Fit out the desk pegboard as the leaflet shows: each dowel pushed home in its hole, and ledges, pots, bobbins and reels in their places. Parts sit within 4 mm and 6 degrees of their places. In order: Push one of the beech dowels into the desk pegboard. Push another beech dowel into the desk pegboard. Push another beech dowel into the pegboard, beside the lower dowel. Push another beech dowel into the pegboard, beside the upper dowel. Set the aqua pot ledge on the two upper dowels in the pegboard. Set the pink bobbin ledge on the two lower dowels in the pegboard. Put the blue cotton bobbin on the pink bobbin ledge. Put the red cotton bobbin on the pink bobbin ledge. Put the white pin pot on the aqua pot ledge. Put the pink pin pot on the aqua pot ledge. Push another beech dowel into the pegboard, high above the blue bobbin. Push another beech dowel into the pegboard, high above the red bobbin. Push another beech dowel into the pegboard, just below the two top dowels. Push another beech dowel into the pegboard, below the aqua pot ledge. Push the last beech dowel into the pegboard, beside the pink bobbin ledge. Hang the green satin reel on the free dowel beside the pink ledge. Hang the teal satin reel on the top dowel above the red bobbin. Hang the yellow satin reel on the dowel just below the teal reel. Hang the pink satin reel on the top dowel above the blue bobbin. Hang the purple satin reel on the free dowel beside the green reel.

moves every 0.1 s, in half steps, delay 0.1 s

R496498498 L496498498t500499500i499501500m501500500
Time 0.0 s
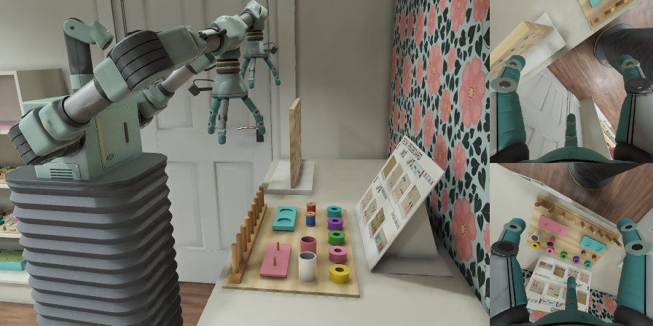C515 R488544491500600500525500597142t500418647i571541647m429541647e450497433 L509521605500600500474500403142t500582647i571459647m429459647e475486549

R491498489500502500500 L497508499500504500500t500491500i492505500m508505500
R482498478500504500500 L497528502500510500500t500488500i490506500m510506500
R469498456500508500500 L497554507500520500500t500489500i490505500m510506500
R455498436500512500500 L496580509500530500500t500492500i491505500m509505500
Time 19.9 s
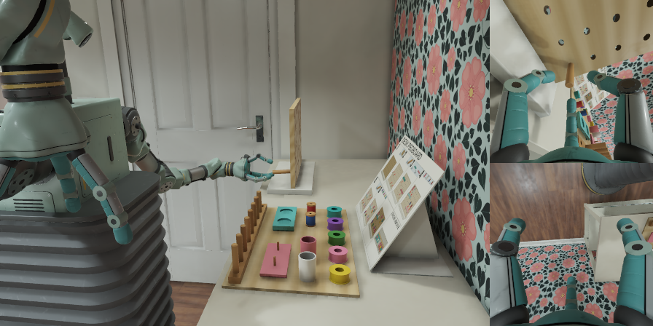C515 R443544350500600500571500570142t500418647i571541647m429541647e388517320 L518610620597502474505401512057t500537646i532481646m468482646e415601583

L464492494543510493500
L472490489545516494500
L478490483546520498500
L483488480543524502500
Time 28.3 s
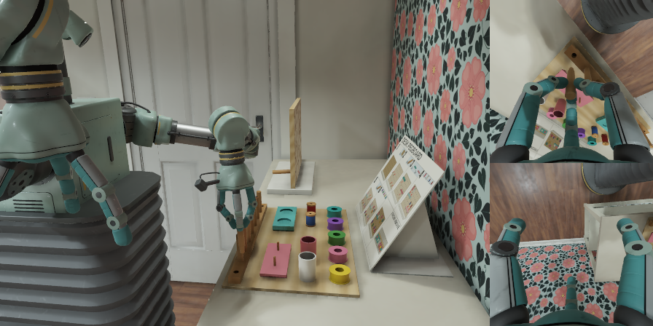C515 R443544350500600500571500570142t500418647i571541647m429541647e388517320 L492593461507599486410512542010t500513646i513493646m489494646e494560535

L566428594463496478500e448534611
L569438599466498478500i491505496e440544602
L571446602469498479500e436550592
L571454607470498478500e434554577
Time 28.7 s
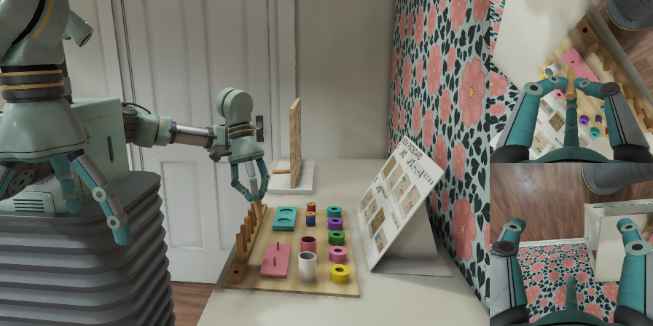C515 R443544350500600500571500570142t500418647i571541647m429541647e388517320 L503581475518592466412531535011t500513646i513493646m488494646e486564553

L570462605473496479500m509504495e437556562
L561470594477498481500i492505495
L550478575482498485500i492504496m508504496
L531486547489498490500t500494498
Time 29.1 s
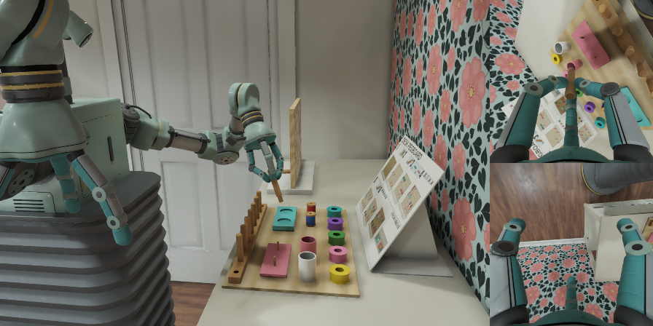C515 R443544350500600500571500570142t500418647i571541647m429541647e388517320 L515574491529583452415545528011t500513646i513493646m489494646e476572565

L514492524
hold
Lt500495497i493504496
Lt500496498i494504497m507503497
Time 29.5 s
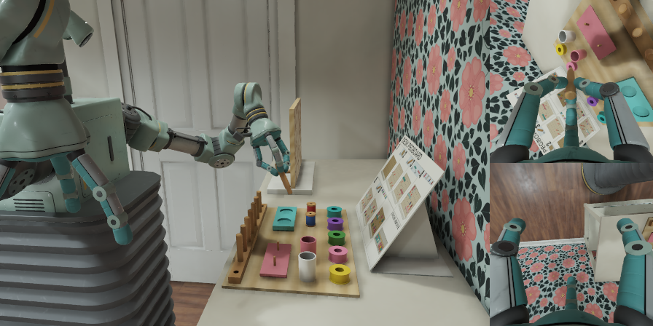C515 R443544350500600500571500570142t500418647i571541647m429541647e388517320 L519572497532580449417550525011t500513646i513493646m488494646e473575568

Lt500497498i495503497m506502497
L497498502t500496498
Li494503497m506503497
Lt500495497i492504496m507504496 B503507508
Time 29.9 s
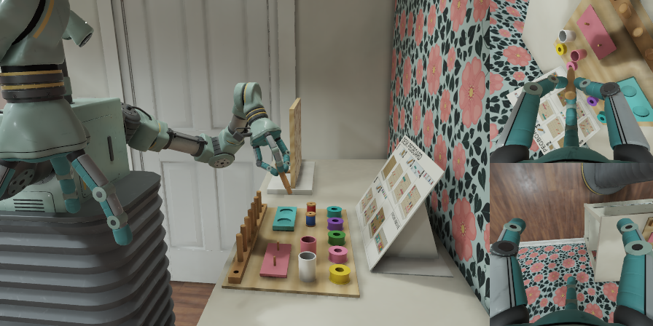C515 R443544350500600500571500570142t500418647i571541647m429541647e388517320 L519572496532580449417550525011t500513646i513493646m488493646e473575568

Lt500494497i491505496m509505496 B507518521
Lm509505495 B512532536
Lt500492496i489506494m511506494 B516543549
B519553559
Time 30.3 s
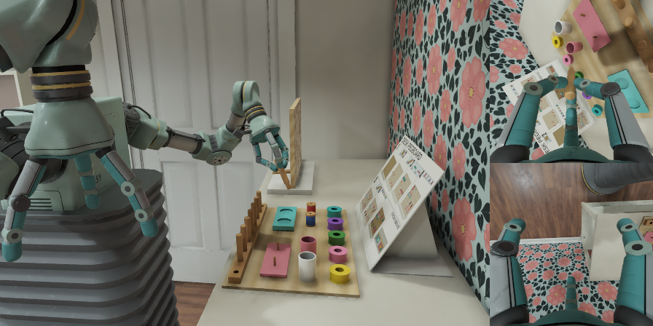C515 R452544357500600501567499574142t500418647i571541647m429541647e400517327 L520572508536580451416550521011t500513646i513493646m489494646e471575579

Lt500493497i490505495 B520559566
Lm510505495 B521561568
B520559566
B519553561
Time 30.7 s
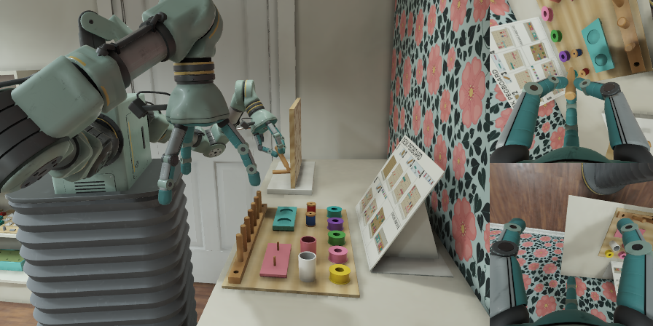C515 R484544396499600500553500585142t500418647i571541647m429541647e437517354 L523573556543580458413550505011t500513646i513493646m489494646e460575614

B516545552
Lt500494497i491505495 B513535540
Lm509504495 B508523526
hold
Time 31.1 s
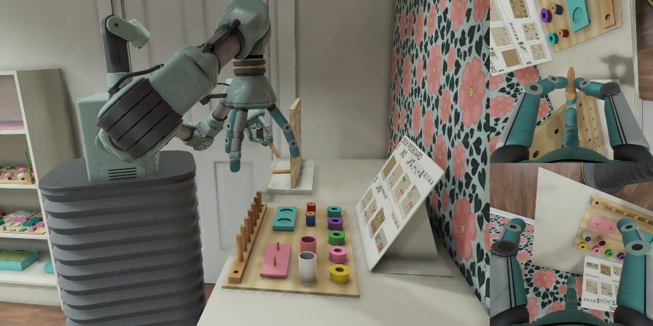C515 R502543430500600500539501592142t500418647i571541647m429541647e462518380 L516573594549579465414550491011t500513646i513493646m489494646e446575641

hold
hold
hold
hold
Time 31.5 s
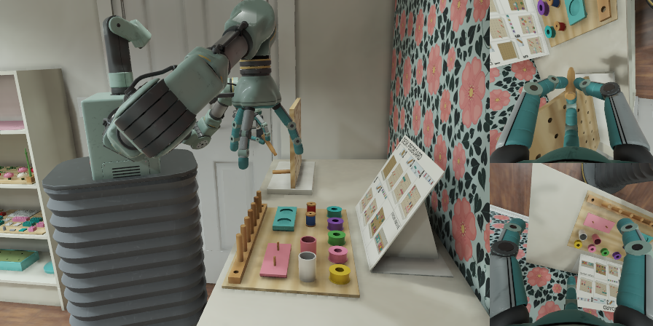C515 R504544432500600501537500593142t500418647i571541647m429541647e465518383 L515572597550580466414550490011t500513646i513493646m489494646e445575645

hold
hold
hold
hold
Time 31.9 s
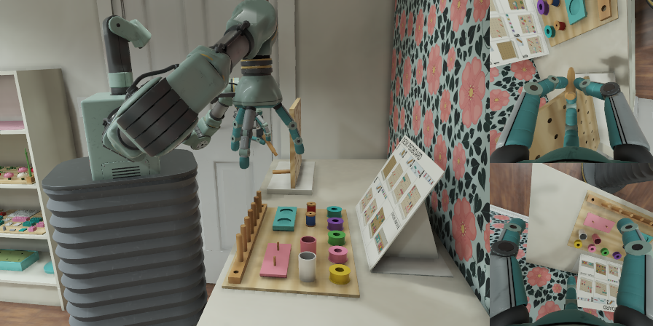C515 R504544433500600500537500593142t500418647i571541647m429541647e466517384 L516573598550580466414550490011t500513646i513493646m489494646e444575644

hold
hold
hold
hold
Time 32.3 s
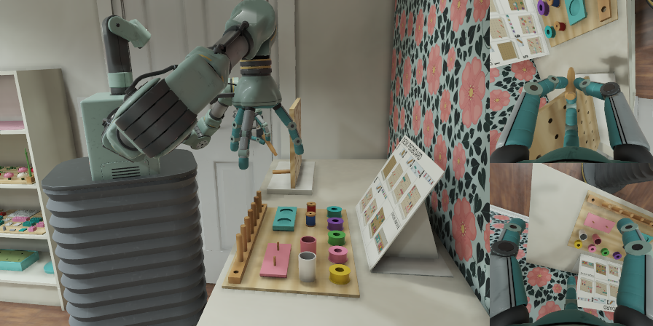C515 R504544432500600500537500593142t500418647i571541647m429541647e465517384 L515572597550580466414550490011t500513646i513493646m489494646e444575644

L501500525499498494500
L504502549497496488500
L510508583495492480500e461556489
L513514607493488474500e455578476
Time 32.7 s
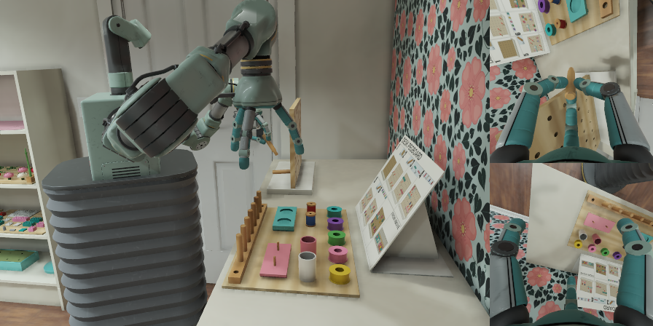C515 R504544433500600500537500593142t500418647i571541647m429541647e465517384 L516572600552578466415552489011t500513646i513493646m489494646e443577644

L516522623492486467500e460590461
L514528632491484466500e467592450
L513534634493484465500e478588441
L512536635491484466500e493578434
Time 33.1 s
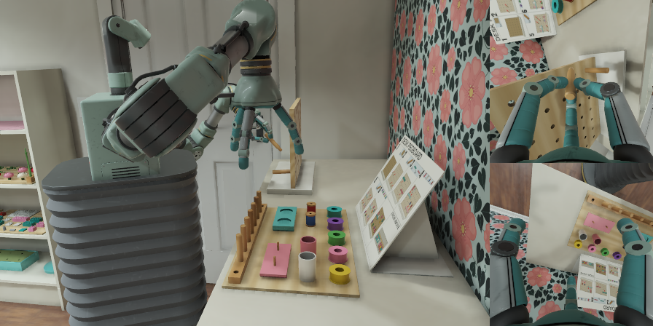C515 R504544433500600500537500593142t500418647i571541647m429541647e465517384 L519575618566567466426564481011t500513646i513493646m489494646e436590640

L509536635490484464500e505566434
L506534634489482462500e515554440
L504528631488482461500e523540449
L502522627487482459500e529524459
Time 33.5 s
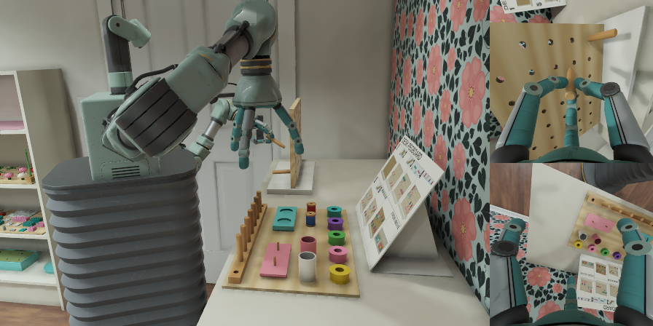C515 R504544433500600500537500593142t500418647i571541647m429541647e465517384 L522580638579552468439575472011t500513646i513493646m489494646e435601630

L502514620486484457500e534510470
L503506610486484457500e538498477
L509502597485486455500e542490484
L519496582484486458500e548484487
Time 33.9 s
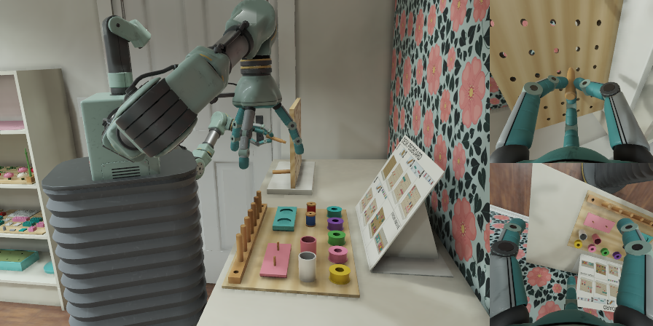C515 R504544433500600500537500593142t500418647i571541647m429541647e466517384 L523583659591530472460583461011t500513646i513493646m489494646e439604625

L528496562485488463500
L535496542489490469500
L534496522493494481500
L528496509497496490500
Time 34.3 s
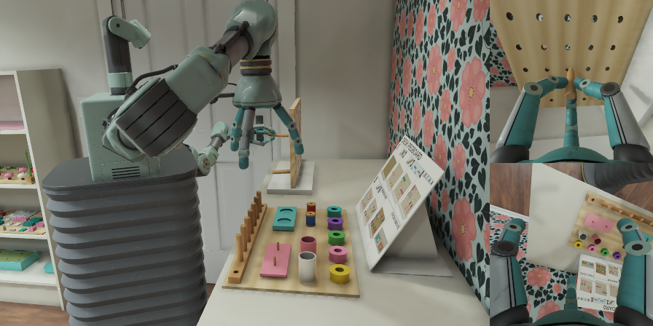C515 R504544433500600500537500593142t500418647i571541647m429541647e465517384 L527583673597505478484585450011t500513646i513493646m489494646e445601623

L517496501
L507496500499498498500
L500496500
hold
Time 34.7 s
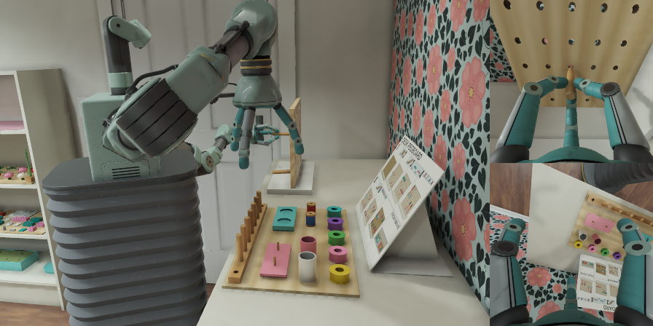C515 R504544433500600500537500593142t500418647i571541647m429541647e465517384 L531583674598500479489585449011t500513646i513493646m489494646e448600623

hold
L501496497
L502496496
L507496496
L509496495
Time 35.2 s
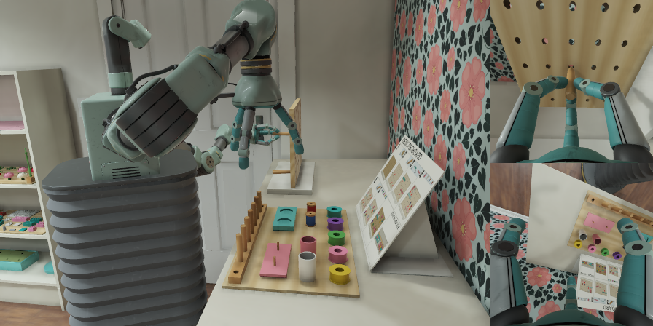C515 R504544433500600500537500593142t500418647i571541647m429541647e465517384 L532583674598500480489585449011t500513646i513493646m489494646e449600622

L510496497
L510496497
L512496497
L514498496
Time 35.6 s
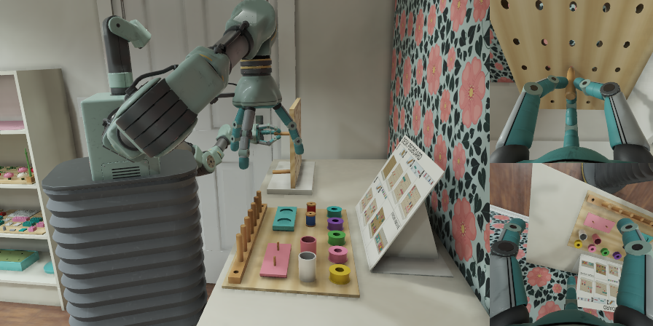C515 R504544433500600500537500593142t500418647i571541647m429541647e465517384 L533583673598500480489585449011t500513646i513493646m489494646e450599622

L516498495501500497500
L517500494
L517500494500498496500
L516500495
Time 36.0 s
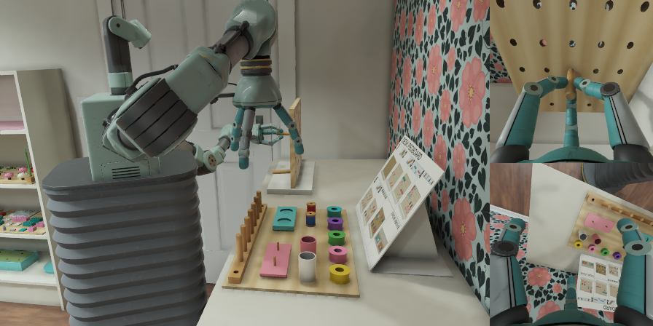C515 R504544433500600500537500593142t500418647i571541647m429541647e465517384 L536583672598499480490585449011t500513646i513493646m489494646e452598621

hold
Li490504495m510505495
hold
Lt500493497i489505495
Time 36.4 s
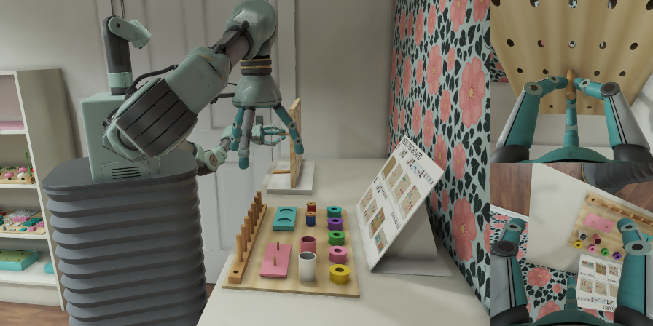C515 R504544433500600500537500593142t500418647i571541647m429541647e465517384 L538583672598498480491585448011t500513646i513493645m489494646e453598620

hold
hold
Lt500497498i494503497m505503497
Lt500501500i499500500m501500500
Lt500502500i501499500m499499500
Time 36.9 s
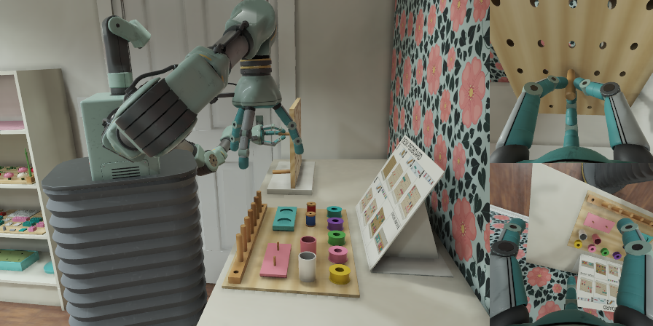C515 R504544433500600500537500593142t500418647i571541647m429541647e466517384 L538583672598498480492585448011t500513646i513493646m488494646e453598620

Lt500503500i502499500m498498500
Lt500503500i503498500m497498500
L496496500t500508500i507496500m492496500
Lt500516501i514492501m485492501
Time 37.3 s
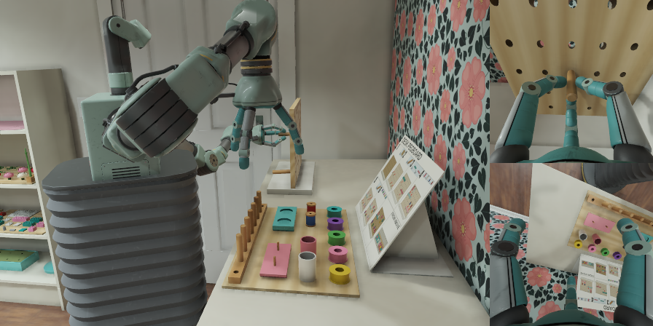C515 R504544433500600500537500593142t500418647i571541647m429541647e465517384 L539583672598498480491585448018t500517646i515491646m486492646e453598620

Lt500518501i515491501m484491501
Lm488493500
Lt500507500
hold
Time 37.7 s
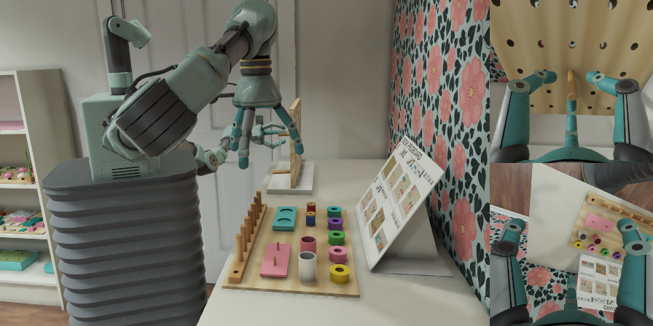C515 R504544433500600500537500593142t500418647i571541647m429541647e465517384 L538583672598498480492585448054t500535647i530482647m470483647e453598620

Lt500501500m499499500
L493498500i501500500
L485498502
L468498505
L449498508500502500500e475512506
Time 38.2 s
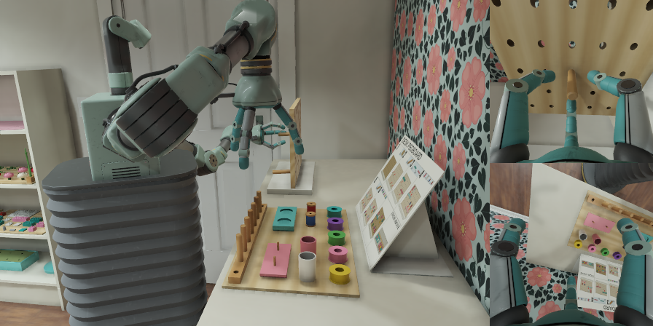C515 R504544433500600500537500593142t500418647i571541647m429541647e465517384 L538583672598498480491585448057t500537647i532482647m468482646e452599620

L426498505501504506500e460518510
L408498499503508512500
L399498484506512522500
L398496466508516533500
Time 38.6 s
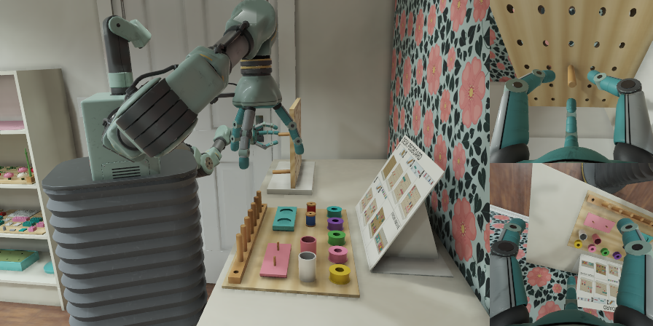C515 R504544433500600500537500593142t500418647i571541647m429541647e465517384 L528583673598501479488585449057t500537647i532482647m468482646e446602622

L409494443509520539500
L426492423510520543500e411508535
L447492401510520543500e424502529
L468492384510520543500e440494529
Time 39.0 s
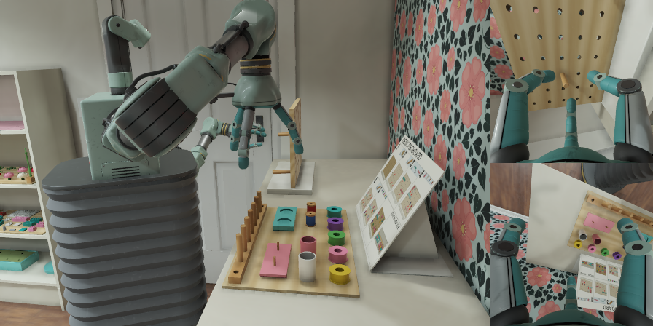C515 R504544433500600500537500593142t500418647i571541647m429541647e465517384 L512583666593521471468583455057t500537647i532482647m468482646e430605628

L487490370510518543500e453486531
L499490363509518541500e470476532
L510490358508514540500e488468535
L515490358508512537500e506462536
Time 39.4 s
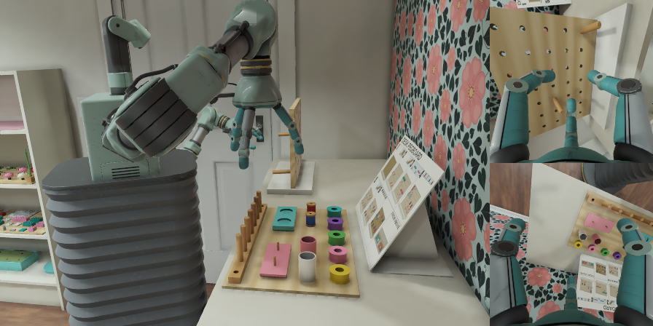C515 R504544433500600500537500593142t500418647i571541647m429541647e466517384 L508583646582544465444575464057t500537647i532482647m468482646e421604632

L519490358509510534500e522456536
L521490357508510533500e540448535
L521490357510508532500e558442530
L518492356510506532500e574438526
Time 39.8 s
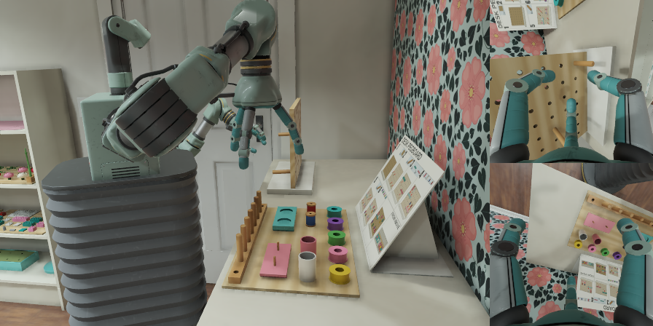C515 R504544433500600500537500593142t500418647i571541647m429541647e466517384 L511582626571560463430565471057t500537647i532482647m468482646e423597638

L517494357511506531500e590434518
L512494357513506529500e603430508
L509496357514506531500e616424495
L505496357516504530500e624420481
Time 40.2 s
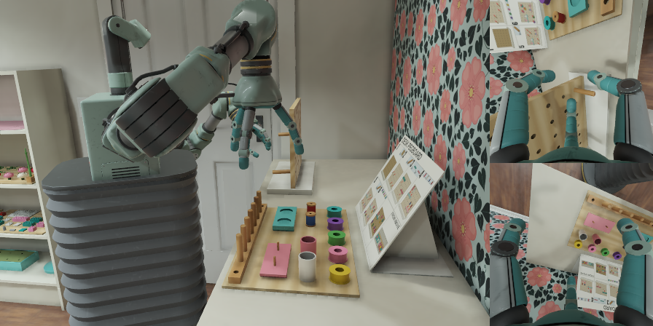C515 R504544433500600500537500593142t500418647i571541647m429541647e466517384 L513582602557574465418553477057t500537647i532482647m468482646e436587642

L498498357516504530500e629418467
L493500357519504531500e632416451
L487504358519506531500e631412435
L483506359521506532500e629410420
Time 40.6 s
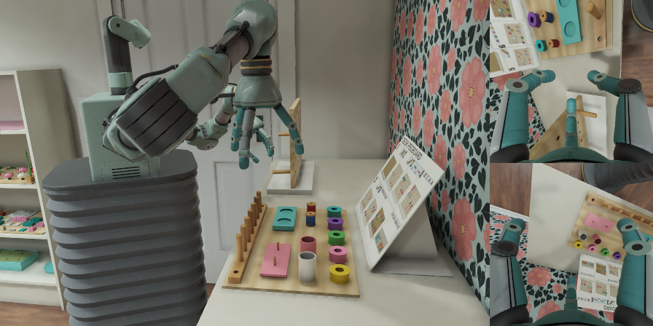C515 R504544433500600500537500593142t500418647i571541647m429541647e466517384 L513582576541587472409538485057t500537647i532482647m468482646e456574638

L479510361522506533500e624412404
L475512361525506534500e618416387
L471516363525508534500e607420372
L467520364527510533500e594432362
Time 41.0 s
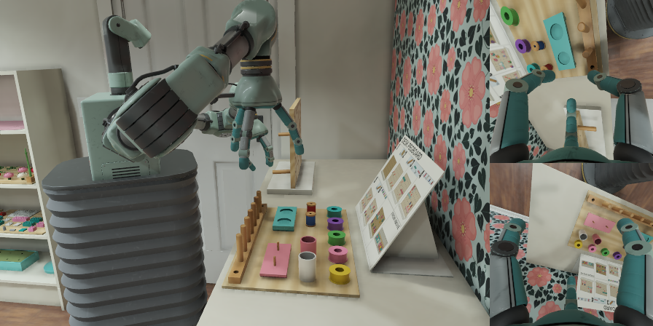C515 R504544432500600500537500593142t500418647i571541647m429541647e465517384 L510585553523596483403522492057t500537647i532482647m468482646e477559623

L464526367523512530500e578450358
L463532368520514525500e561480353
L463542373514516520500
L463550377509518511500
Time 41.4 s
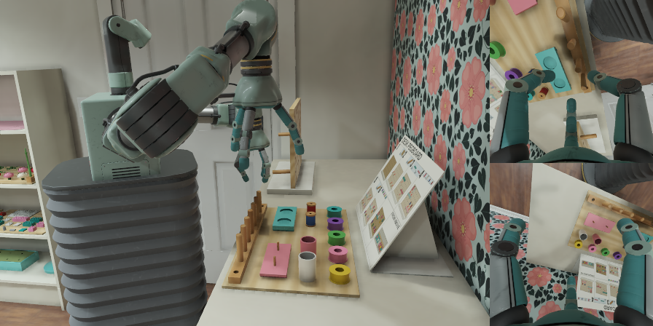C515 R504544432500600500537500593142t500418647i571541647m429541647e466517384 L505588534507600495400507499057t500537647i532482647m468482646e491549600

L467552391503518505500
L474550411500518500500e505554408
L482536439
L489522467497508499500
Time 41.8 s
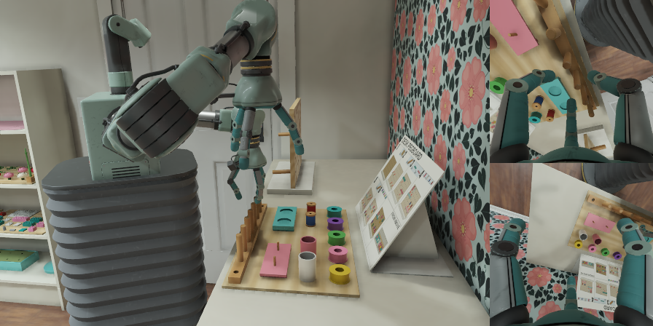C515 R504544432500600500537500593142t500418647i571541647m429541647e466517384 L499597513500600501400500510057t500537647i532482647m468482646e494554581

hold
hold
hold
hold
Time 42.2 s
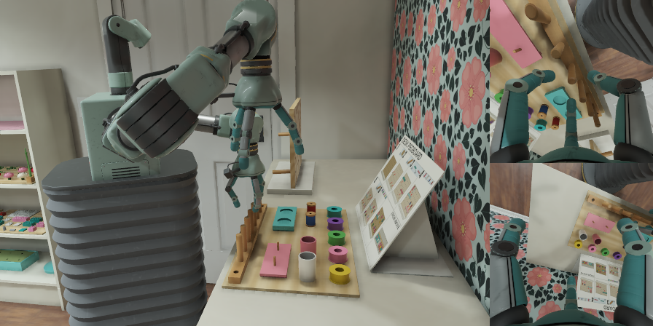C515 R504544432500600500537500593142t500418647i571541647m429541647e466517384 L498600508500600500401500513057t500537647i532482647m468482646e494558577

L497514502t500496500i496502500m503502500
L497530502t500488500i489506500m510506500
L497544502t500488500i489506500m510506500
L497548502t500488500i489507500m510506500e485554495
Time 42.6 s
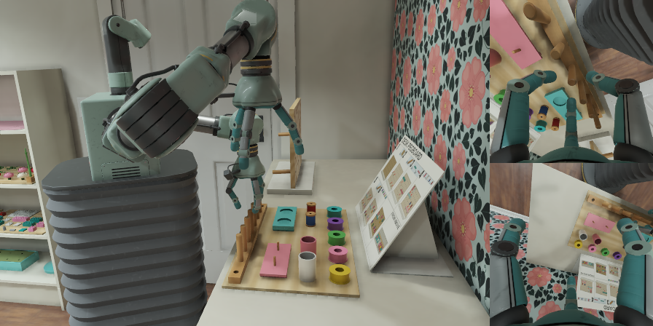C515 R504544432500600500537500593142t500418647i571541647m429541647e466517384 L498602508500600500401500513053t500535647i530483647m470483646e494559577

L497540502t500488500i489507500m511506500
L497528502t500494500i495503499m506503500
Lt500495498i493504497m506503498
L497502502502500499500t500497500i496502500m503502500
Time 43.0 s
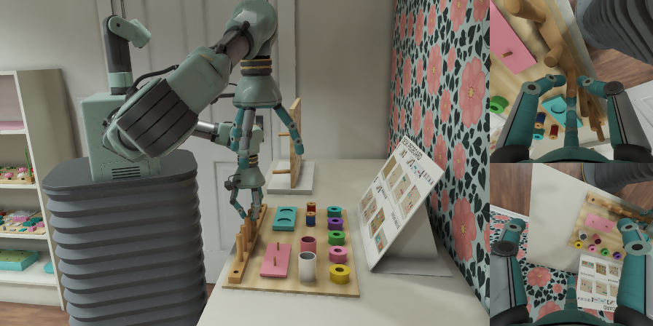C515 R504544432500600500537500593142t500418647i571541647m429541647e466517384 L498610508500600500401500513020t500518647i516491647m483491647e491567577

L497484502t500497499i497502499m503502499
L498468501499500498500t500494498i493504497m507504497
L498450504495498496500t500499500i499500500m501500500
L500438507489496493500t500496499i495503498m505503498e507468519
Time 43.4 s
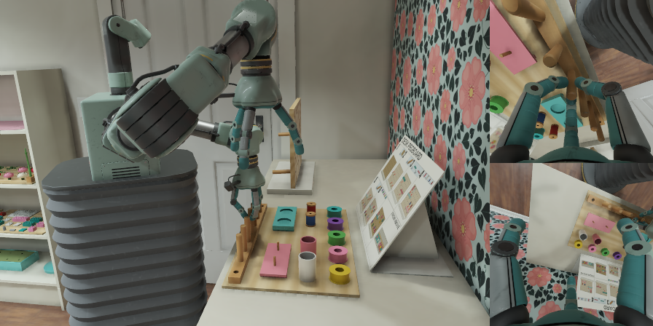C515 R504544432500600500537500593142t500418647i571541647m429541647e466517384 L498609508500600500401500513013t500514646i512493646m487492646e492565577

L502430515480492486500t500492497i490506495m510506495e501480541
L507430524473488482500t500490495i487507493m513508493e494496555
L514430536465486477500t500492496i489506494m511507494e484514575
L522432548461486474500t500493496i490505494m510506494e475528583
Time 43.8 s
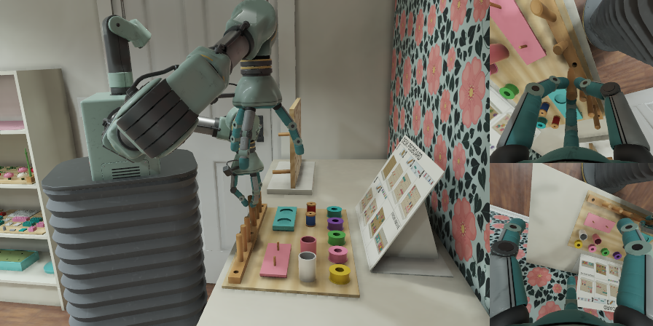C515 R504544432500600500537500593142t500418647i571541647m429541647e466517384 L499599510507599491401507509011t500513646i511494646m488493646e493561582

L530432561460488473500t500494497i491505495m509505495e464542592
L535430574460490473500i492504496e455550595
L542432589460490473500i491505495e443558595
L546434600462490472500t500493497m509506495e435566593
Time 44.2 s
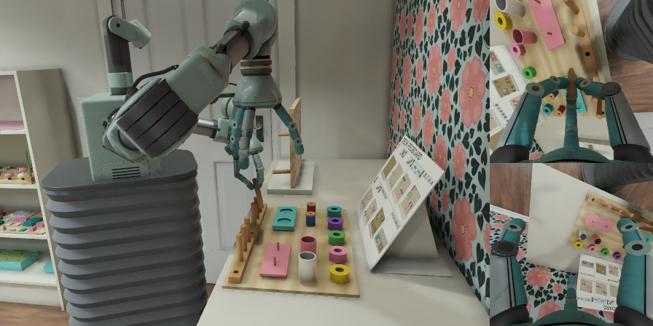C515 R504544433500600500537500593142t500418647i571541647m429541647e466517384 L504587518522593470403522499011t500514646i511494646m488493646e488566597

L549442613465490472500e426574587
L548448623466492471500e418578577
L542458631469492472500e411580570
L536468637472490473500e405580560
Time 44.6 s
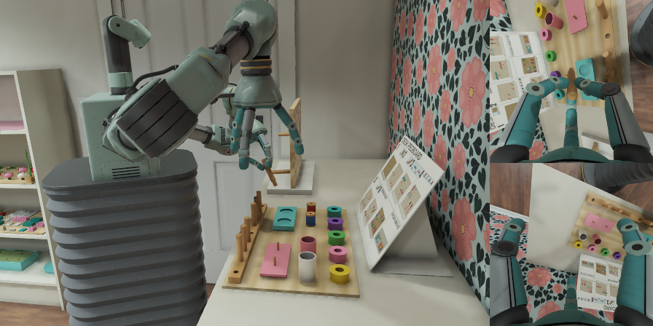C515 R504544432500600500537500593142t500418647i571541647m429541647e466517384 L513577534537580453407535488011t500514646i511494646m488493646e477577612

L526482641476490472500e401580548
L518494643479488473500e398580536
L511506645482486474500e395582524
L502516643485486474500e393580513
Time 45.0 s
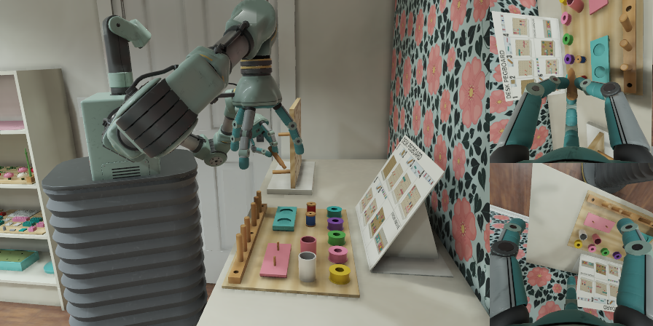C515 R504544433500600500537500593142t500418647i571541647m429541647e465517384 L519573556550566444414546477011t500514646i511494646m488493646e461590621

L493526644487484475500e393580501
L487536641487482475500e395578489
L481544640488480477500e398578475
L477550636490480476500i492504495m508505495e406572461
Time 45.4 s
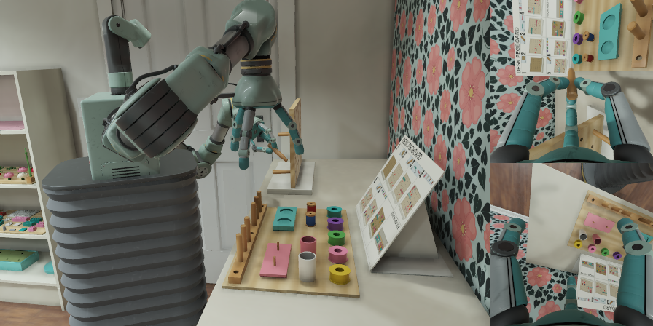C515 R504544433500600500537500593142t500418647i571541647m429541647e465518384 L520576579563553443424555466011t500514646i511494646m488493646e443602623

L473554633490478476500e415568448
L471560630490476476500e426562439
L470564628487474475500t500492496i491505495m510506495e440558431
L470568625487472475500t500491495i490506494m511507494e454550427
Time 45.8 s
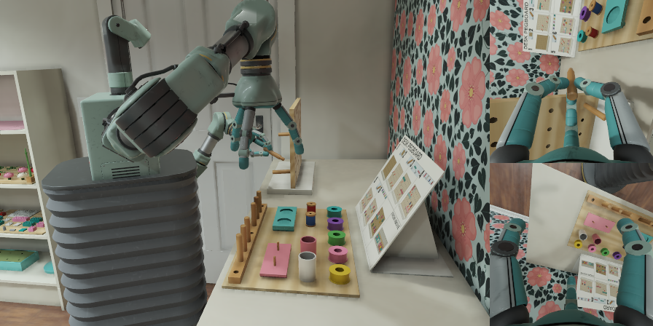C515 R504544433500600500537500593142t500418647i571541647m429541647e466517384 L517585601576540448436562454011t500514646i511494645m487493645e428614617

L473570621486470473500e472544423
L478572618486468473500i489506494e490536425
L486570613483468473500e509528427
L497568607481466472500e528518434
